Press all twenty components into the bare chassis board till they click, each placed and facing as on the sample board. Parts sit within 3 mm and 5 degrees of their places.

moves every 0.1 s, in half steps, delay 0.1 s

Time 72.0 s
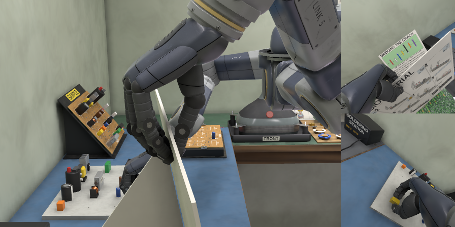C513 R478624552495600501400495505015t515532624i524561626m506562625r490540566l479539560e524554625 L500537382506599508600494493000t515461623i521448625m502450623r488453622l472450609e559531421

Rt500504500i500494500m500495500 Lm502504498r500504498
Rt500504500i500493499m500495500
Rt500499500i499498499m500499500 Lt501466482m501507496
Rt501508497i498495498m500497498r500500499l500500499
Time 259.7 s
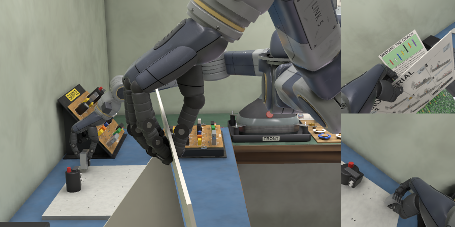C513 R432612624494600501400494505013t515531624i523560625m507560625r490541557l479541552e536549646 L500537382506599508600494493000t515461624i522448625m502450624r488452622l472450609e558531421

R552440563e553464553
R565444581e567472560
R573448593r500502499e577480560
R577456595e581486553
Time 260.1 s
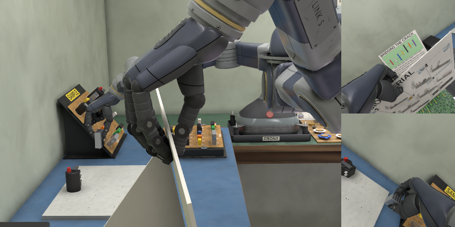C513 R445599640494600501400494505013t515531624i523560625m507560625r490542556l478542551e551543659 L501537382506599508600494493000t515461624i522448625m502450624r488452622l472450609e559531421

R579462598e584490546 Le498498501
R581470600e581496538
R581474600e581502531 Lt501467483i497524487m503509495
R581478600e576508524
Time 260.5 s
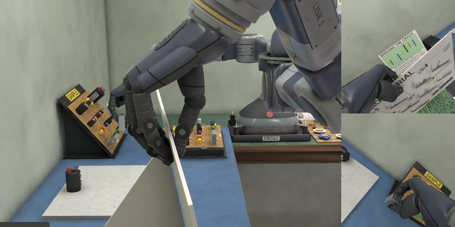C513 R462592662494600501400494505013t515531624i523560625m507560625r490543556l478542551e570541668 L501537382506599508600495493000t515460624i522448625m503450624r488452622l472450609e559531421

R581486600e576512520
R582492601e568512513 Lt501467482m500510493
R582498601e560514509
R581504600e552522505
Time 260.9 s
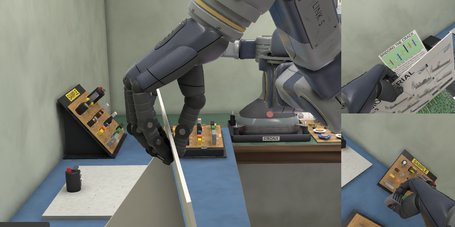C513 R480590684494600501400494505013t515531624i523560625m507560625r490543556l478542551e586544671 L501537382506599508600494493000t515461624i521448625m502450623r488452622l472450609e558531421

R577518595e543528502 Li498524486m503508496
R570530588e532528500
R557544573e520532498
R541554552e514534495 Lm500510494
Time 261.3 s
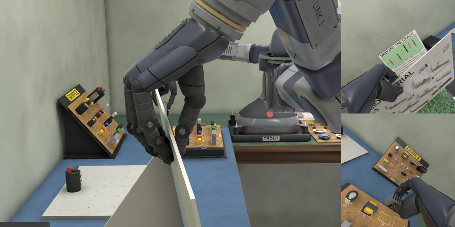C513 R495597702494600500400494505013t515531624i523560625m507560625r490543556l478542551e594551670 L501537382506599508600494493000t515461624i520448625m506450624r488452622l472450609e558531421

R525558529e502534496
R511554512e498526497
R504540502e496520498
R502526499t503525491
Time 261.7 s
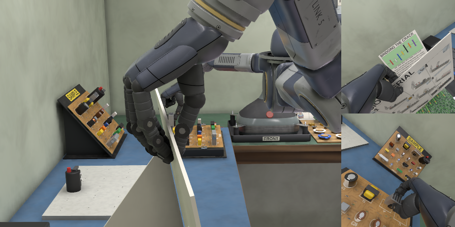C513 R498608706495600500400495505013t515531624i523560625m507560625r490543556l478542551e594557670 L501537382506599508600494493000t515461624i520448625m505450624r488452622l472450609e558531421

R503512500
R503504500
hold
hold
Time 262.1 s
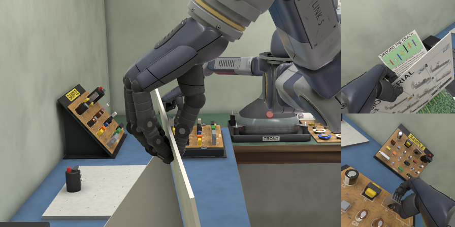C513 R498610706494600500400494506013t516531624i523560625m507560625r490543556l478542551e594558669 L501537382506599508600494493000t515461624i520448625m505450624r488452622l472450609e558531421

hold
R500500500499498498500
R500502500499496496500
R500504500
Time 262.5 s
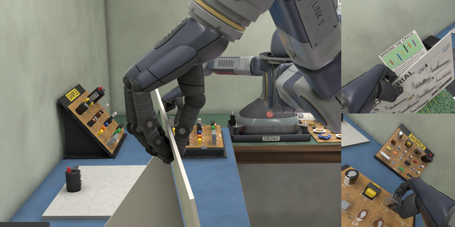C513 R498611706496600500400496504013t516531624i523560625m507560625r490543556l478542551e593558669 L501537382506599508600494493000t515461624i520448625m505450624r488452622l472450609e558531421

hold
R503504500
R503506500
R503508500
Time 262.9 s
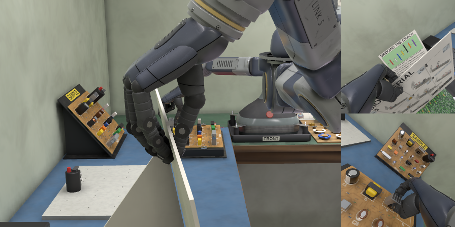C513 R498612706497600500400497504013t516532624i523560625m507560625r490543556l478542551e592558669 L501537382506599508600494493000t515461624i520448625m505450624r488452622l472450609e558531421

R503506500
hold
hold
R501508502
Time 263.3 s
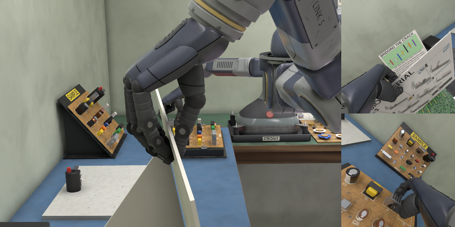C513 R498612706496600500400496504013t516532624i523560625m507560625r490543556l478542551e592559669 L501537382506599508600494493000t515461624i520448625m505450624r488452622l472450609e558531421

R501514502
R503518500
R503522500
R503526500
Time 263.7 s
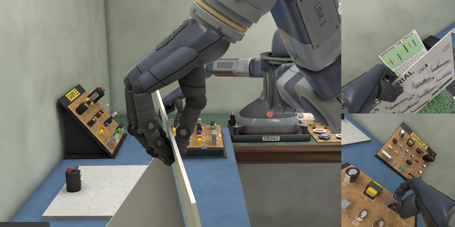C513 R498613706496600501400496504013t516532624i523560625m507560625r490543556l478542551e592560669 L501538382506599509600495493000t515461624i520448625m505450624r488452622l472450609e558531421

R503528500
hold
hold
R503516500
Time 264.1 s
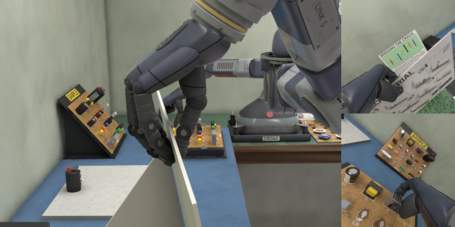C513 R498613706495600501400495504013t516532624i523560625m507559625r490543556l478542551e592560669 L501538381506599509600495493000t515461624i520448625m505450624r488452622l472450609e558531421

R503506500
R503500500
R503494500
R503492500
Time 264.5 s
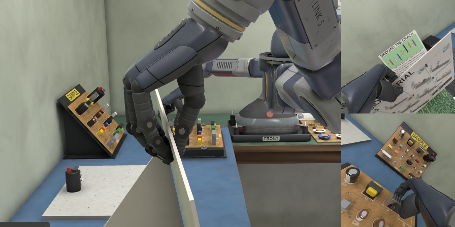C513 R498613706497600500400497504013t516531624i523560625m507560625r490543556l478542551e592559669 L500537382506599508600494493000t515461624i520448625m505450624r488452622l472450609e558531421

R503492500
hold
Lt503466482m500509495
hold
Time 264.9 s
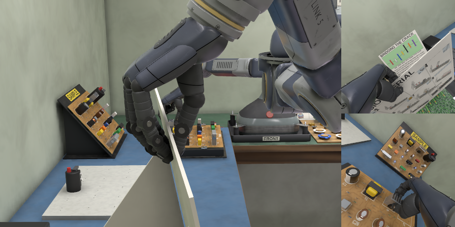C513 R498612706497600500400497504013t516532624i523560625m507560625r490543556l478542551e592559669 L500537382506599508600494493000t515461624i520448625m504450624r488452622l472450609e558531421

hold
R503496500t501513496i499494498m499493497
Rt499500500i500499500m500499500 Li498524486m501508496
R503498500t500499500i500502500m500501500
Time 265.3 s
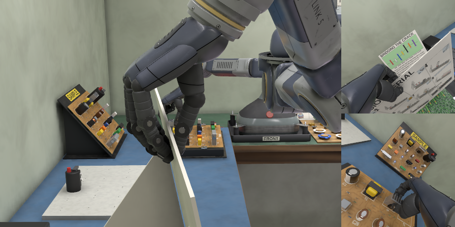C513 R498612706496600500400496504015t516531624i524561626m507560626r490543556l478542551e592559669 L501537382506599508600494493000t515461624i521448625m503450624r488452622l472450609e558531421

R503500500t500498500i500503500m500503500
Rt500497499i500504499m500504499
Rt500495500i500505500m500506500r500499502l500499501 Li497523487
Rt500497500r500496504l501497503
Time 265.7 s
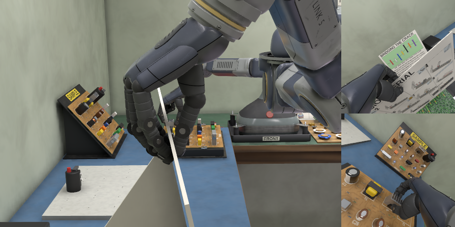C513 R498612706496600500400496504023t516527624i524565625m507565625r490543556l478542551e592559669 L501537382506599508600494493000t515461624i521448625m503450624r488452622l472450609e558531421

Rm499502500r500499505l500499504
Rt500501500r500499503l500499503
Rr500501504l500501504
R502500499
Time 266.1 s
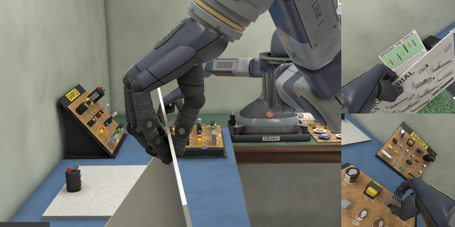C513 R498612706496600500400496504026t516526624i524567626m507567625r490541561l478540556e592559669 L500537382506599508600494493000t515461624i522448625m503450624r488452622l472450609e558531421

Rt499500500r500501503
R502502499r500500502l500500502e498494501
hold
Rr500499501
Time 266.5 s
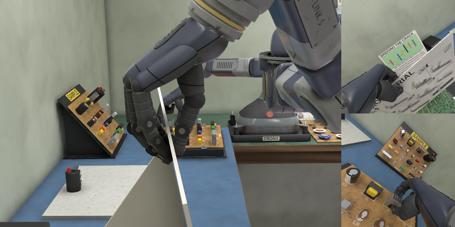C513 R498613706497600500400497504026t515526624i524567626m506567625r490542564l478540558e592559669 L500537382506599508600494493000t515461624i522448625m503450624r488452622l472450609e558531421

Rr500499501l501499500
R503490500l501499500
R503476500r500499501
R499456496l500500501
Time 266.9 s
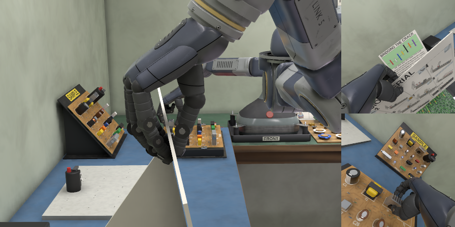C513 R498610706497600500400497504026t515526624i524567626m506567625r490540566l479539559e593558669 L501537382506599508600494493000t515461624i522448625m503450624r488452622l472450609e559531421

R491438484
R479434461t500492500i500508500m500508500e497460507
R463438431t500487500i500513500m500513500e496456505
R451452407e483460504
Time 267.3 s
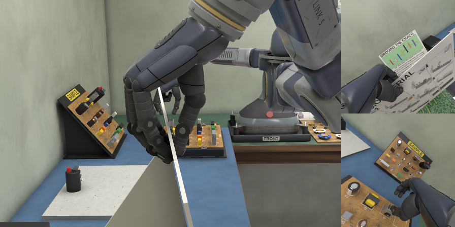C513 R493597697496600500400496504039t515520624i524574626m507574625r490540566l478539560e593550671 L501537382506599508600495493000t515461624i522448625m503450624r488452622l472450609e559531421

R446466396e472464502
R441478392e466468500
R441484392498502501500e454474498
R441490392e449476494
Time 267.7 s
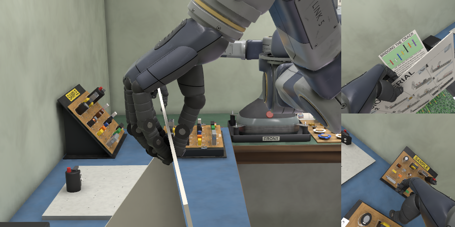C513 R481592677496600500400496504051t515514624i524580626m507580625r490540566l478539560e588544671 L501537382506599508600494493000t515461624i522448625m503450624r488452622l472450609e558531421

R442494391e437478491
R441498390e431478485
R441502390e427480481
R441506392e420488473
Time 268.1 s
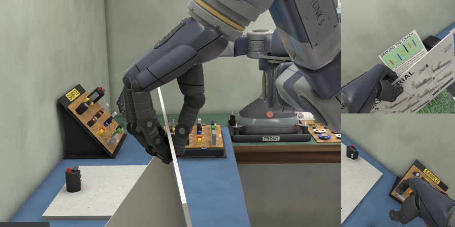C513 R466591649496600500400496505051t515513624i524580626m507580625r490540566l478539560e570538667 L501537382506599508600494493000t515461624i522448625m503450624r488452622l472450609e559531421

R441506392500500503500e418490467
R441508392e415496460
R444510393501502502500e415500453
R444514393e412502442
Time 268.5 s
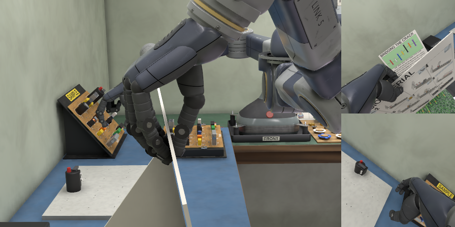C513 R452593625496600500400496505051t515513624i524580626m507580625r490540566l478539560e551536659 L500537382506599508600494493000t515461624i522448625m503450624r488452622l472450609e559531421

R442518394e418506436
R443518396e419514427
R447520401e430514425
R454524410e440514425
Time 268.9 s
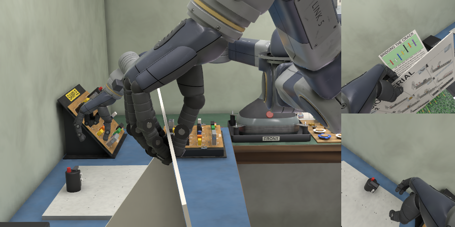C513 R439598602496600500400496505051t515513624i524580626m507580625r490540566l478539560e534538643 L500537382506599508600494493000t515461624i522448625m503450624r488452622l472450609e559531421

R459522421500500503500
R466522436
R475524451
R482522468
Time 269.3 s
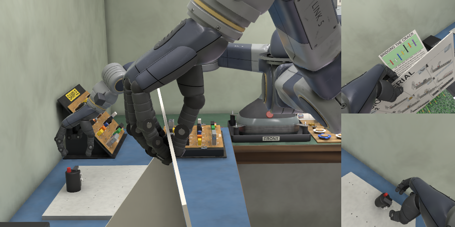C513 R431603587495600500400495505051t515513624i524580626m507580625r490540566l478539560e525543630 L500537382506599508600494493000t515461624i522448625m503450624r488452622l472450609e559531421

R490520483
R497514492
hold
hold
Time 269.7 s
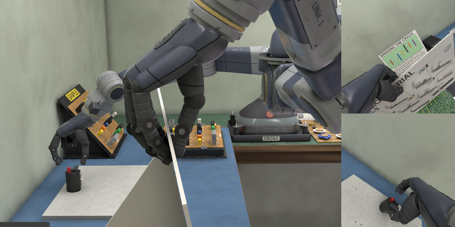C513 R429607584495600500400495505051t515513624i524580626m507580625r490540566l478539560e523545626 L500537382506599508600494493000t515461624i522448625m503450624r488452622l472450609e559531421

hold
hold
hold
R502496503
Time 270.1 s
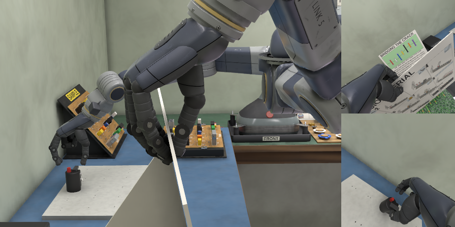C513 R429607584495600500400495505051t515513624i524580626m507580625r490540566l478539560e523545627 L500537382506599508600494493000t515461624i522448625m503450624r488452622l472450609e559531421

hold
hold
hold
R503510500500502500500
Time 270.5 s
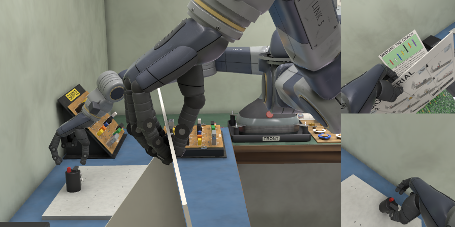C513 R429606584495600500400495505051t515513624i524580626m507580625r490540566l478539560e523545627 L500537382506599508600494493000t515461624i522448625m503450624r488452622l472450609e559531421

R504522499498504501500e498504494
R506530501
R504532502
R504530502
